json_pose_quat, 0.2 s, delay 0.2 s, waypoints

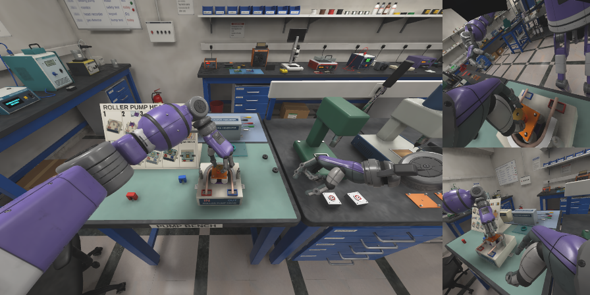R 387 -238 184, -19 68 -70, 96 27 0, 26, tips 15 18 124, 15 75 125, 6 44 74, -10 40 66. L 499 4 130, 0 1 -100, 54 84 1, 22, tips 15 -26 124, 24 -64 125, 6 -64 125, -10 -41 62. Base. Head 0 41. Camera 135 -2 546, 75 0 -66, 0 -100 0
{"right": {"position": [0.387, -0.238, 0.184], "rotation": [0.305, -0.559, -0.735, -0.233], "gripper": 0.026, "thumb": [0.015, 0.018, 0.124], "index": [0.015, 0.075, 0.125], "middle": [0.006, 0.044, 0.074], "ring": [-0.010, 0.040, 0.066]}, "left": {"position": [0.499, 0.004, 0.130], "rotation": [0.000, -0.284, -0.959, -0.003], "gripper": 0.022, "thumb": [0.015, -0.026, 0.124], "index": [0.024, -0.064, 0.125], "middle": [0.006, -0.064, 0.125], "ring": [-0.010, -0.041, 0.062]}, "base": [0.000, 0.000, 0.000], "head": [0.001, 0.722]}

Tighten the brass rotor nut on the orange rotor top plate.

{"right": {"position": [0.386, -0.237, 0.185], "index": [0.015, 0.074, 0.125]}, "left": {"position": [0.498, 0.006, 0.130], "rotation": [0.001, -0.034, -0.999, -0.003], "gripper": 0.029, "thumb": [0.015, -0.022, 0.124], "index": [0.024, -0.070, 0.125], "middle": [0.006, -0.070, 0.125], "ring": [-0.010, -0.041, 0.061]}}
